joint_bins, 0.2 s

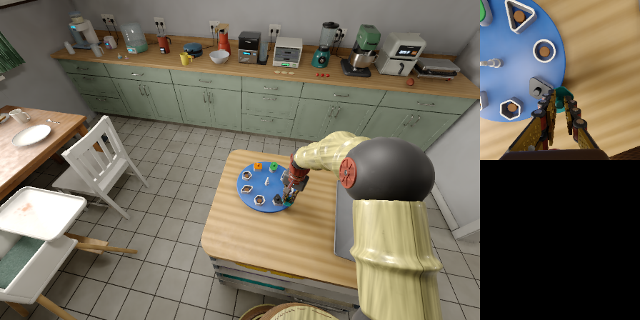R joints -17 17 32 91 -1 39 32, 570 162 112, 0 -1 -100, -25 -97 1, 14. Torso joints 307. Base. Camera 52 220 915, 62 22 -75, 33 -94 0

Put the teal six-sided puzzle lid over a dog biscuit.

111 133 126 122 126 130 139 16 128 128 128 128
